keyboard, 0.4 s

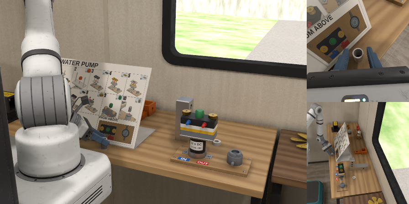R -170 530 1117, 72 63 28, 37 0 -93, 41. Base. Camera 566, 0 33 94, 100 -1 0

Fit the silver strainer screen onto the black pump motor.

> x6
